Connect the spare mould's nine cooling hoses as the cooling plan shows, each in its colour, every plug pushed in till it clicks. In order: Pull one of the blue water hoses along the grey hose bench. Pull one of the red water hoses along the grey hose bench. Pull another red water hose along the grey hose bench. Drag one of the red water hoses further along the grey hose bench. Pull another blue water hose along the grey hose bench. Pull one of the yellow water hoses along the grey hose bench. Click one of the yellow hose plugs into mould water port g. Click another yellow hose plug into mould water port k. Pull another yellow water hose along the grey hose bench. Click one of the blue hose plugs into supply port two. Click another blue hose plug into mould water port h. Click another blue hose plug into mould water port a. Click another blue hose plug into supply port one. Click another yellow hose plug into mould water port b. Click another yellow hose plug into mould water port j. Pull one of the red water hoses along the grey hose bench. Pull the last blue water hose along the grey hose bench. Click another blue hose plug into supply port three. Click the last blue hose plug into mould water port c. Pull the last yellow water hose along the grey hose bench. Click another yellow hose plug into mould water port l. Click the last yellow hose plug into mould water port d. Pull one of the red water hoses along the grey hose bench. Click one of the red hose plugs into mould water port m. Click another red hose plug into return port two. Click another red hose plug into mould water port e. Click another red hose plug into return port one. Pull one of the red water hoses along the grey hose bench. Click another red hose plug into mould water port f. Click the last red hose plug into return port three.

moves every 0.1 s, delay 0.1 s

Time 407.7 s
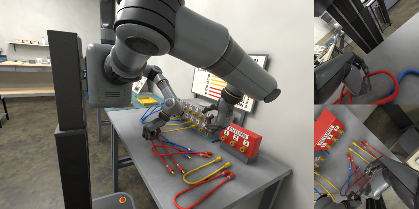C517 R553552393455550574526587457047t517515624i526579625m506579625r487541566e496483319 L496605432500600500588500548000t518469608i524451609m506455564r486458556e495526517

L483507495500491500500
L488511496500494500500
L493513497t503478489
L497511499
L499507500
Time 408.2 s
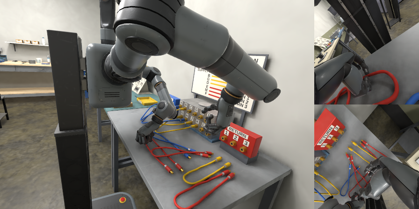C517 R553552393455550574526587457047t517515624i526579625m506579625r487541566e496483319 L490610430500600500583500556000t518469608i524451609m506455564r486458556e494529518

L499503500
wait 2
L500500500
hold
Lt501484493i499512490m500501502r500500502
Lt500496498i500496497m500502507r500502506
Lt499504501i501484500m500500508r500501507
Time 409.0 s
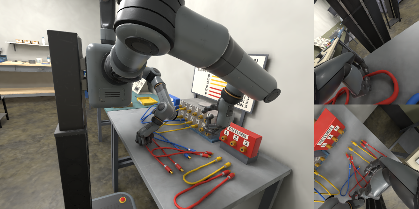C517 R553552393455550574526587457047t517515624i526579625m506579625r487541566e496483319 L490611430500600500583500556000t518468607i524449609m506456566r487458558e494529518

Lt499506501i502483500m500500506r500500507
Lt499507501i501486500m500500505r500501505
Li500495500
Lt500501499
Lm500500501
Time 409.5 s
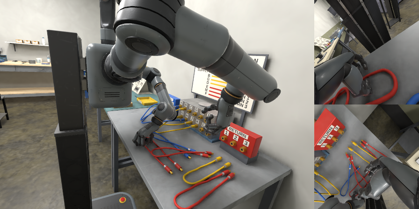C517 R553552393455550574526587457047t517515624i526579625m506579625r487541566e496483319 L490611430500600500583500556013t517474607i526433609m506456575r487460566e494529518

hold
Li500501500
L500498500
L500496500
L501494500
L501493501
L500490501
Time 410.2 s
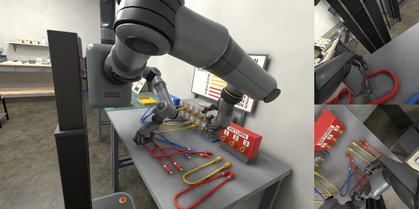C517 R553552393455550574526587457047t517515624i526579625m506579625r487541566e496483319 L490609430500600500583500556013t517474607i526433608m506456575r487460566e494528518

L501486502
L502477506
L503469509500502500500
L504472513500508500500
L504480517500514501500
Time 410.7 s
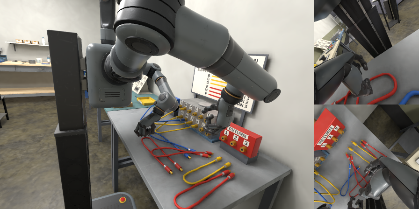C517 R553552393455550574526587457047t517515624i526579625m506579625r487541566e496483319 L491596434501600500586499551013t517474607i526433608m506456575r487460566e494520522

L504487517500517501500
L504493516500518500500
L504497516501518500500
L504498515501518500500
L503498515501518500500
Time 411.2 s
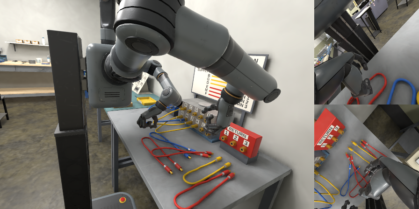C517 R553552393455550574526587457047t517515624i526579625m506579625r487541566e496483319 L493592443500600500598500520013t517474607i526433608m506456575r487460566e495516522

L503499515501518500500
L503500514500518500500
L503499514500518500500
L504499515501518500500
L503499515501518500500
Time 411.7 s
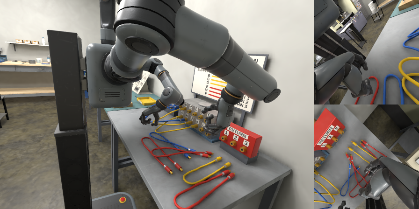C517 R553552393455550574526587457047t517515624i526579625m506579625r487541566e496483319 L495591452500600500599500485013t517474607i526433608m506456575r487460566e496513521

L503499515500517500500
L503499515500517500500
L503499514501517500500
L503499513501516500500
L502499510500512500500
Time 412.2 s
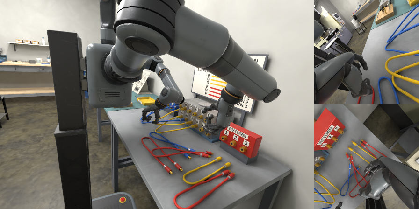C517 R553552393455550574526587457047t517515624i526579625m506579625r487541566e496483319 L496591460500600500589500454013t517474607i526433608m506456575r487460566e497509520

L501499507500508500500
L501500503
hold
L500500500
hold
L500501500
L500506501
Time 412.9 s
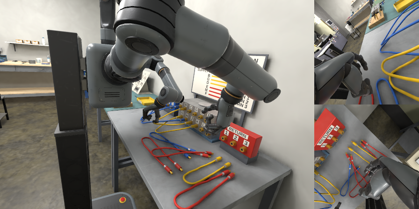C517 R553552393455550574526587457047t517515624i526579625m506579625r487541566e496483319 L496591462500600500585500448013t517474607i526433608m506456575r487460566e497508520

L500513501
L500522501
L501529502
L501530502
L500529501
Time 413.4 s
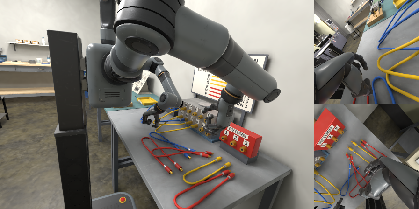C517 R553552393455550574526587457047t517515624i526579625m506579625r487541566e496483319 L497602462499600500585501448013t517474607i526434608m506456575r487460566e497515518

L500524501
L500518501
L500514500
L500511500
L500506500i500500501
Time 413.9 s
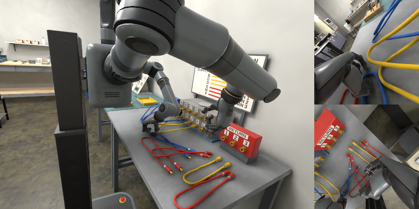C517 R553552393455550574526587457047t517515624i526579625m506579625r487541566e496483319 L497612462499600500585501448012t517474606i526434608m506456575r487460566e497520516

Li500499501
L500506501t501498500i500502500m500500499
Lt501495500i500504500m500500497r500500497
Lt501494499i500506499
Lt501489498i499510497m500500497r500500497
Lt502483495i499514494m500500497r500500497
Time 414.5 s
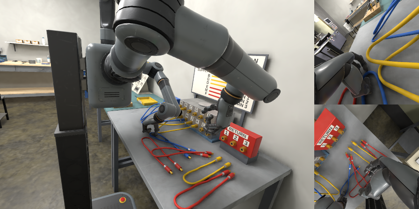C517 R553552393455550574526587457047t517515624i526579625m506579625r487541566e496483319 L497613462500600500585500448006t518470605i525438606m506456572r487460564e497520516

Lt502484495i499513494m500500497r500500497
Lt502487496i499511495m500500497r500500497
Li499511496m500500497r500500497
Lt502488495i499513495m500500497
Lt502487494i499514493m500500497r500499498
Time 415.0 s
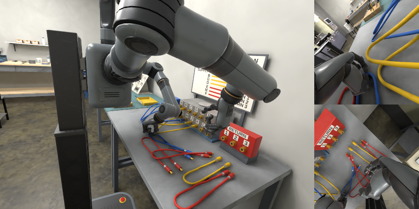C517 R553552393455550574526587457047t517515624i526579625m506579625r487541566e496483319 L497613463500600500585501448000t518461604i525443605m506456567r487460559e497520516

Lt502486494i499515493m500500497
L500503500t502486493m500499498r500499499
L500500500r500499499
L500495500500501501500t502485492i499516491m500499499r500499499
L500488500t502484492r500499499
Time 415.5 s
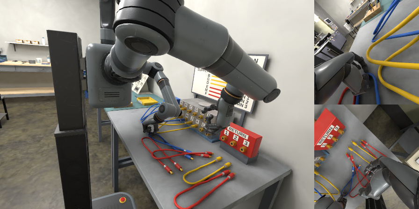C517 R553552393455550574526587457047t517515624i526579625m506579625r487541566e496484319 L497612463499600500585501448000t518461605i525444607m506455564r487458557e497520516

L500480499501500501500i499517490r500499499
L500474499501500502500t503483490i499517489
L500468499501500503500t503482490
L500463500502500503500i499517488
L500460499502500502500
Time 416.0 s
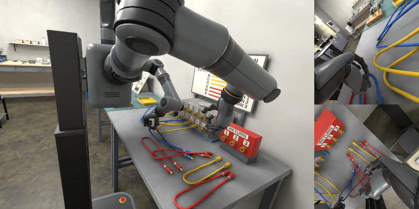C517 R553552393455550574526587457047t517515624i526579625m506579625r487541566e496483319 L497599462496600502585505448000t518461607i525445608m506455563r486457556e498512518

L500459499502500502500
L499458499502500503500i499518488
L499457499502500503500e499475501
Re500500500 L500458499502500503500e500465496
L500458499502500503500t503481488i499518487e498464496
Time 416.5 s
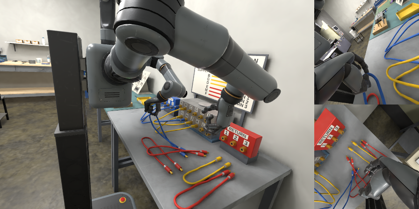C517 R553552393455550574526587457047t517515624i526579625m506579625r487541566e495484319 L497575462492600505585510448000t518461607i525445609m506455563r486457556e497498519

L499458499502500503500e496462494
L499458499502500503500e494464495
L500457500e491463494
L500458500501500502500e488460493
L500458500501500502500e487463493
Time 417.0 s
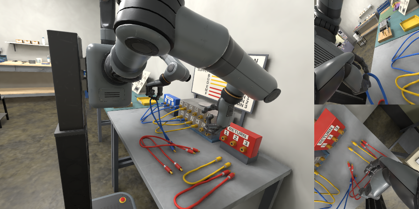C517 R553552393455550574526587457047t517515624i526579625m506579625r487541566e496484319 L497552462487599508584515448000t518461607i525445609m506455563r486457556e493476516

L500458500501500502500e485465493
L500459500e484469494
L500459500501500501500e485474495
L500463500e484475493
L500468500501500501500e486479494
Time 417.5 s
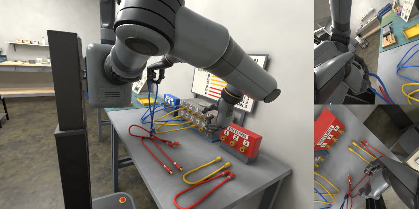C517 R553552393455550574526587457047t517515624i526579625m506579625r487541566e496484319 L497528462485598509584518449000t518461607i525445609m506455563r486457556e484459513

L499474500e491488497
L500480500501500501500e493491497
L500486500e493490495
L500490500e492488494
L500494500e494491495
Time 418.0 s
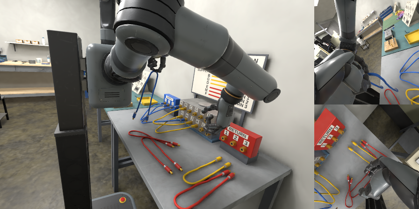C517 R553552393455550574526587457047t517515624i526579625m506579625r487541566e496483319 L497517462483598510584520449000t518461607i525445609m506455563r486457556e479453510

Le497496498
hold
hold
hold
hold
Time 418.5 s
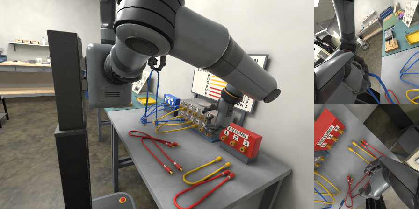C517 R553552393455550574526587457047t517515624i526579625m506579625r487541566e496483319 L497516462483598511584520449000t518461607i525445609m506455563r486457556e479452509

hold
hold
hold
hold
hold
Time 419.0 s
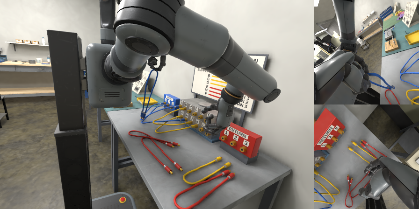C517 R553552393455550574526587457047t517515624i526579625m506579625r487541566e496483319 L497516462483598511584520449000t518461607i525445609m506455563r486457556e479452509

hold
hold
hold
hold
hold
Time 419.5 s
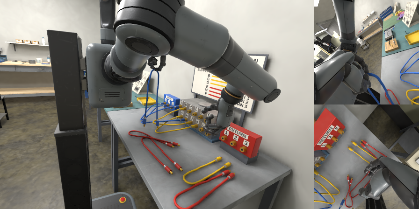C517 R553552393455550574526587457047t517515624i526579625m506579625r487541566e496483319 L497516462483598511584520449000t518461607i525445609m506455563r486457556e479452509

hold
hold
hold
hold
hold
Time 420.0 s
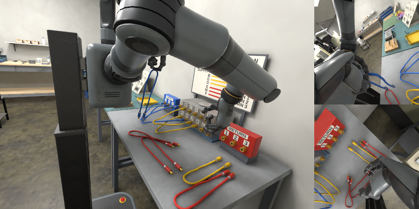C517 R553552393455550574526587457047t517515624i526579625m506579625r487541566e496483319 L497516462483598511584520449000t518461607i525445609m506455563r486457556e479452509

hold
hold
hold
hold
hold
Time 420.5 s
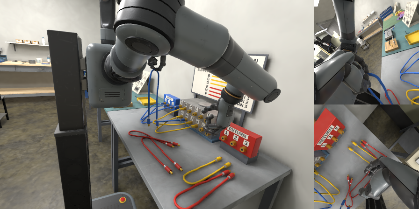C517 R553552393455550574526587457047t517515624i526579625m506579625r487541566e496483319 L497516462483598511584520449000t518461607i525445609m506455563r486457556e479452509

hold
hold
hold
hold
hold
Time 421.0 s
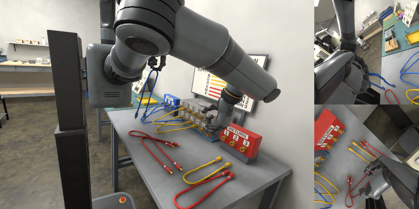C517 R553552393455550574526587457047t517515624i526579625m506579625r487541566e496483319 L497516462483598511584520449000t518461607i525445609m506455563r486457556e479452509

hold
hold
hold
hold
hold
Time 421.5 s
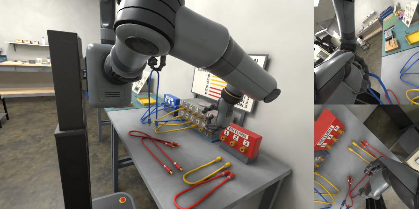C517 R553552393455550574526587457047t517515624i526579625m506579625r487541566e496483319 L497516462483598511584520449000t518461607i525445609m506455563r486457556e479452509

hold
hold
hold
hold
hold
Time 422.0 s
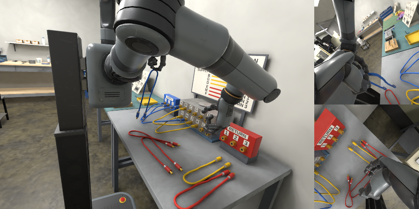C517 R553552393455550574526587457047t517515624i526579625m506579625r487541566e496483319 L497516462483598511584520449000t518461607i525445609m506455563r486457556e479452509

hold
hold
B500500503
B500500512
B500500527
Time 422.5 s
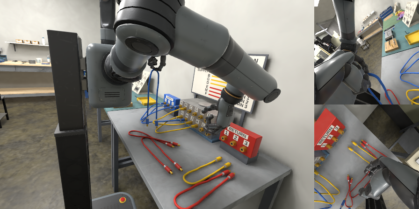C517 R553552393454550574527587458047t517515624i526579625m506579625r487541566e497483320 L496516462483598511584520449000t518461607i525445609m506455563r486457556e478452510

R500500502 B500500543
B500500555
L499500503 B500500563
B500500568
L499499500 B500500571
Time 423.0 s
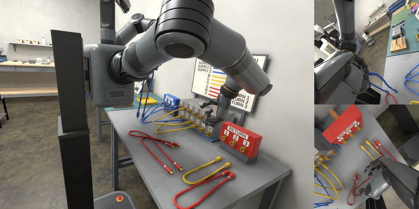C517 R557552417441550564534587463047t517515624i526579625m506579625r487541566e518484335 L489516473482598507592520466000t518461607i525445609m506455563r486457556e459452517

B500500571
B500500568
R500500501 B500500562
B500500552
B500500540
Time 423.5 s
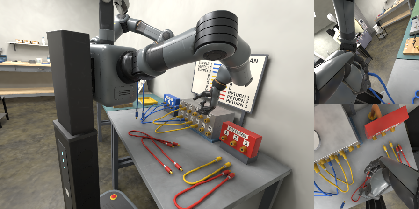C517 R556552449427550547542587473047t517515624i526579625m506579625r487541566e538484359 L475516486480598502598520490000t518461607i525445609m506455563r486457556e436452521

R500499498 B500500526
B500500511
R500500497 L501499498
hold
hold
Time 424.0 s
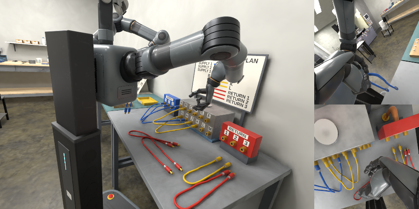C517 R554552456424550542544587476047t517515624i526579625m506579625r487541566e541483363 L471516488480598501598520497000t518461607i525445609m506455563r486457556e432452521

hold
hold
hold
L500500500
hold
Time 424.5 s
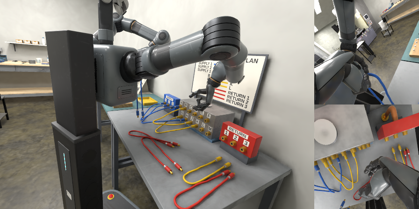C517 R554552456424550542544587476047t517515624i526579625m506579625r487541566e540483363 L471516488480598501598520497000t518461607i525445609m506455563r486457556e432452521

hold
hold
hold
hold
L499500501500499500500
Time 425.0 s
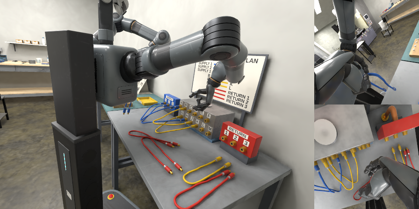C517 R554552456424550542544587476047t517515624i526579625m506579625r487541566e540483363 L471516488480598501598520497000t518461607i525445609m506455563r486457556e432452521

L499500502500498500500
L499500504500496501500
L498501507500495501500
L496502509499493501500
L495502511499491502500
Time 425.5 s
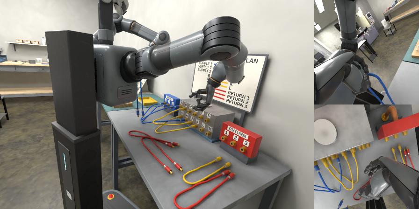C517 R554552456424550542544587476047t517515624i526579625m506579625r487541566e540483363 L470516490479598500598521503000t518461607i525445609m506455563r486457556e430453523

L495502514500489502500
L495503516500487502500
L494504517499485503500
L493504519499484503500
L493504521499483503500e483504510
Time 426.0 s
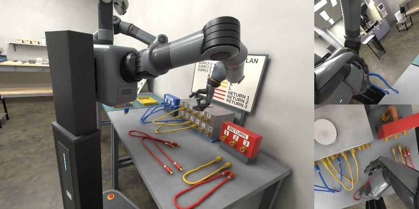C517 R554552456424550542544587476047t517515624i526579625m506579625r487541566e540483363 L467518498476597493593525527000t518461607i525445609m506455563r486457556e423456529

L492504522499482503500
L492504522499482503500
L492504522499483502500
L492505522499483502500
L492505521498482503500
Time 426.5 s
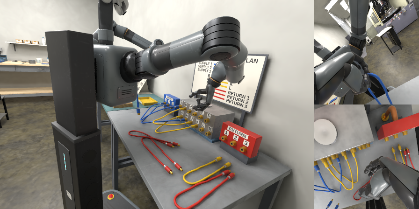C517 R554552456424550542544587476047t517515624i526579625m506579625r487541566e540484363 L462520510475595482578530555000t518461607i525445609m506455563r486457556e412460535

L492504521498482503500
L492504522498483502500
L492504522498483501500e481506505
L491504521498482502500e481505504
L491504521497482502500
